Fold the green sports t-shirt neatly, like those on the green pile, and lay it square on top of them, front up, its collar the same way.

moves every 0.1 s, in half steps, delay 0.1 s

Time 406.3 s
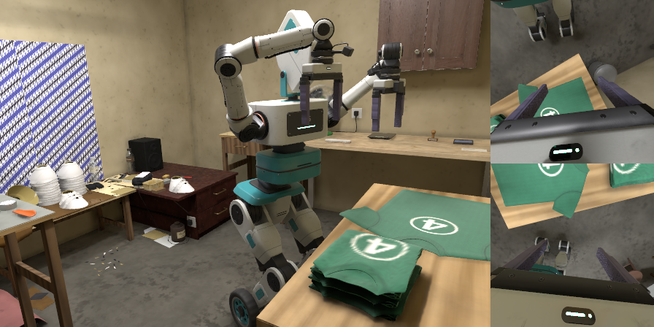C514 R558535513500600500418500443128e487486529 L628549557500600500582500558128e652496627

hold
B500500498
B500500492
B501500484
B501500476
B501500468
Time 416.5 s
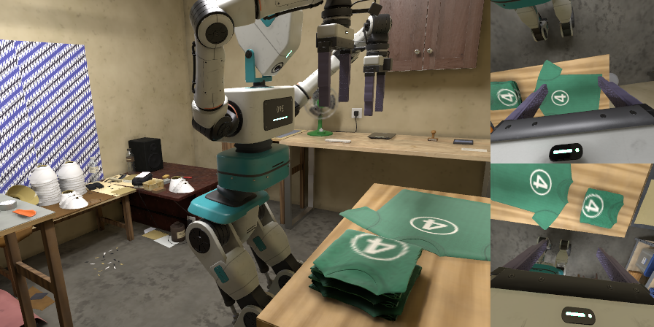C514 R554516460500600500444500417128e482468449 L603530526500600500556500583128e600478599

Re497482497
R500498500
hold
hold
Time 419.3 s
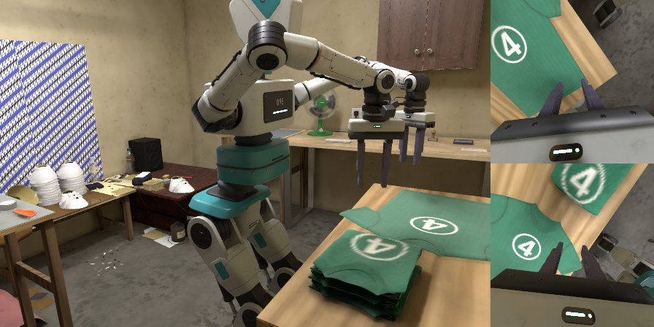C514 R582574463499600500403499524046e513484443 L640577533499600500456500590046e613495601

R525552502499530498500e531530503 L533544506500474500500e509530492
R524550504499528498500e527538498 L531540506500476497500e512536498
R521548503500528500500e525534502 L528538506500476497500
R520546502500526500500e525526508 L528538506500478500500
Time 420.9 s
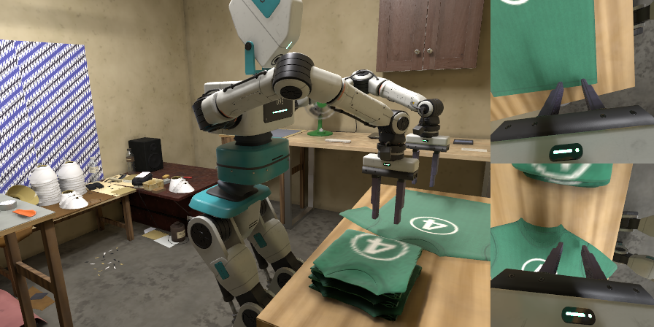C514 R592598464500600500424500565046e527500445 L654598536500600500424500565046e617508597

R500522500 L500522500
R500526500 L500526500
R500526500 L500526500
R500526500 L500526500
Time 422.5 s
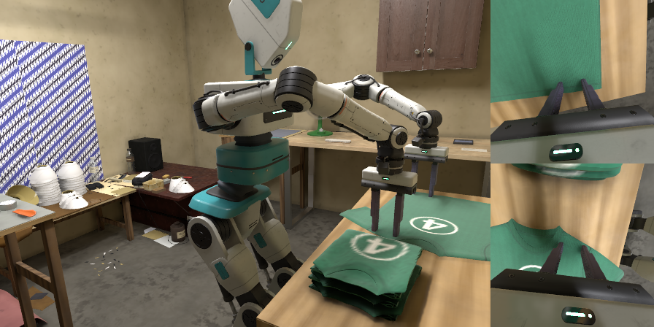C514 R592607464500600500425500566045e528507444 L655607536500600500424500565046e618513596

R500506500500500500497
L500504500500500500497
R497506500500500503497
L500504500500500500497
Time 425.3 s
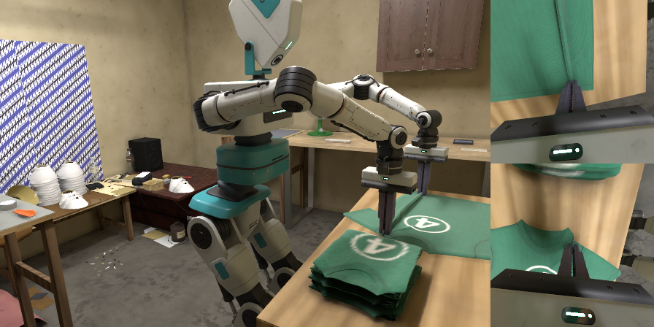C514 R592607464501600500425501566004e528507444 L654607536500600500424500565004e618513596

hold
hold
L500504500500500500508
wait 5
R499500498498498501497 L501498502500500500504
R500494497 L501492502
R503486497499500498500 L503484500499498498500
R505476496497500497504 L503476497497498497500
R506472495497498497500 L503470497496498495500
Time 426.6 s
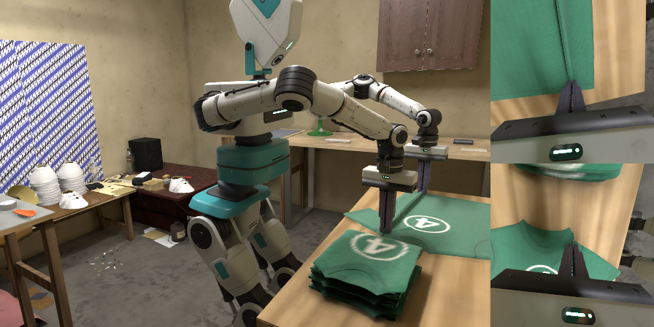C514 R593605464501600499424501565003e527506444 L655605536501600499424501565004e618512597

R506470495497498497500 L502470499
R508466494497498497500 L503466497497498497500
R509462492496498495500 L503464497496498495500
R510462490496498495500 L505460496496498495500e495478512
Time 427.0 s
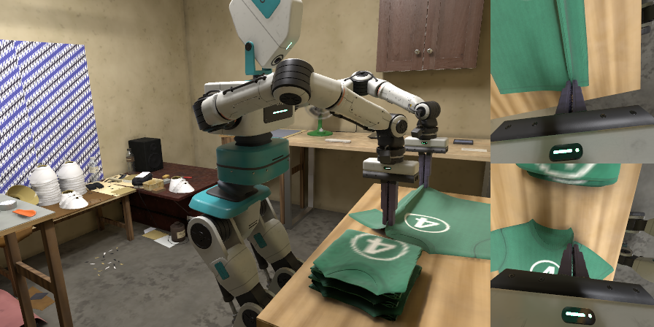C514 R594598463504600497423504564003e526502444 L655598535504600497423505564004e617508599

R510460490496498495500 L505460496496498495500e493476511
R512458490495496494500 L505458496495498494500e493474514
R515456490492496491500 L507458496494496492500
R517456486492496491500 L507456496492496491500
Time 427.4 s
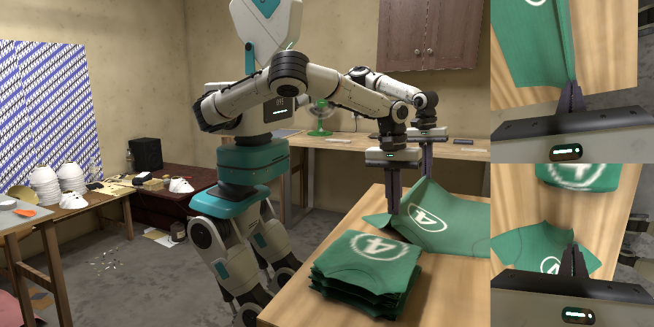C514 R597590460508600494422510562003e524497444 L656589534508599494423510563004e616503602

R519456485492496491500 L508454494492496491500
R520456484492496491500 L509454492492496491500
R520456484492496491500 L508458494492496491500
R520462484492496491500 L509464495494496489500
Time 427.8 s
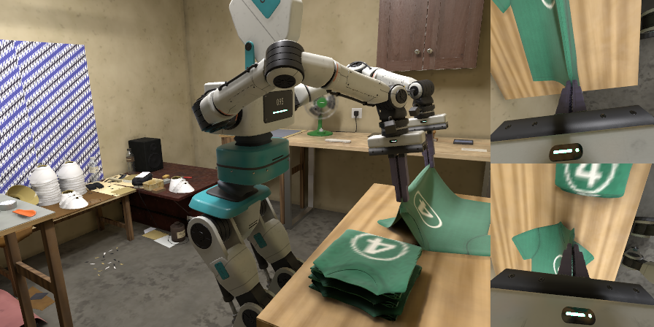C514 R601580457515598489422519559003e521493444 L658579533515598488422519559004e614499607

R520466484492496491500 L511466494494496489500
R519470485492496491500 L511470491494496492500
R520472486492496491500e494484505 L511472491494496492500
R520476486492498491500e495484507 L511476491494496492500
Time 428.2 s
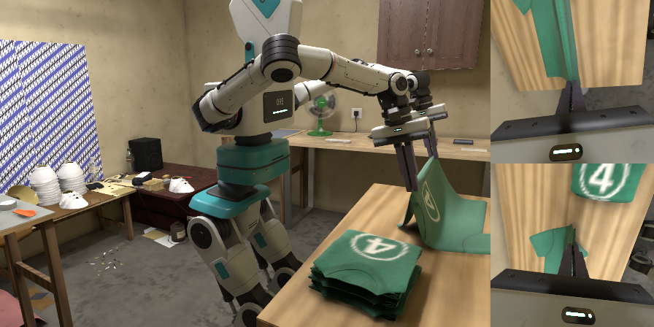C514 R605572454522596484421527556003e520490444 L660572532522596484422528556004e613496610

R517480486494498492500e495490504 L509478492495498491500
R515482487496498493500e496494501 L509482492495498491500
R514484489496498493500 L508486494495498494500
R512488493496498495500 L507488496496498495500
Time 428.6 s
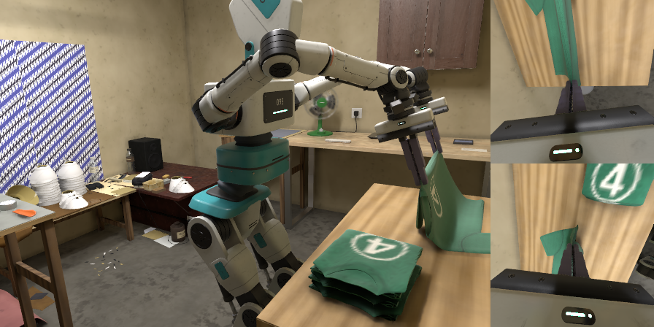C514 R609567451528594481422534553003e519487445 L662567530529594481422535553004e612495611

R511492494497498497500 L507490496497498497500
hold
hold
hold
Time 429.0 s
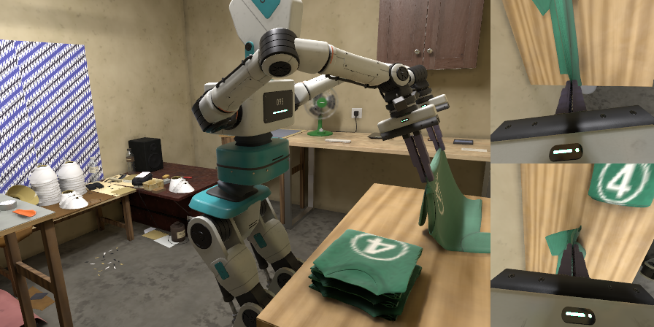C514 R611565450531593480423537551003e519487445 L664565529531593479423537551004e612494611

hold
hold
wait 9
R497506500499500498500 L498506501499500498500
R494512502 L494512502
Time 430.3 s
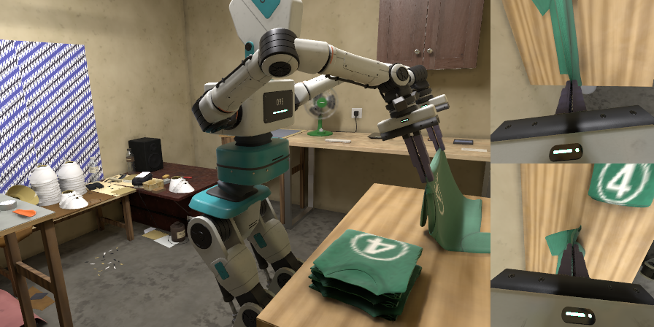C514 R611566450531593480423537551003e519487445 L663565529531593479423537551004e612494611

R494514505499500498500 L493514504499500498500
R493516504499500498500 L492516506499500498500
R489518506497500497500 L491518508497500497500
R488518507497500497500 L488520507
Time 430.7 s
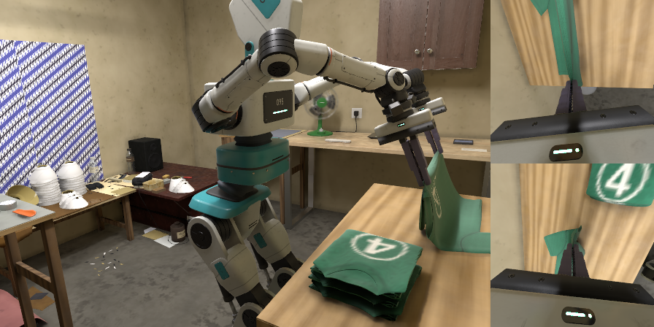C514 R609569450532592479423539551003e518487445 L662568530532592478423539551004e612495613

R486518509497500497500 L486520509497500497500e501516520
R483522511497500497500 L483522511499500496500e502522524
R482522512497500497500 L482522512499500496500e499514524
R480522514497500497500 L480522514497500497500e496508524
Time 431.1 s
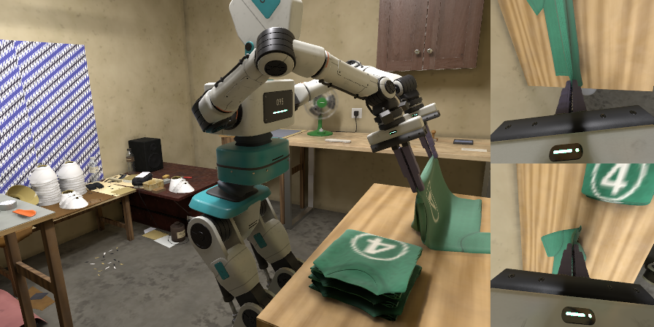C514 R606573452534591477424541550003e517486444 L659573532534591477424541550004e612499617

R477524513497500497500e492504491 L479522515497500497500
R476524515496500495500e489514483 L476524515496500495500e497520528
R476524515498500494500 L474526516496500495500e497530531
R476526517497500497500 L476526517497500497500e496524527
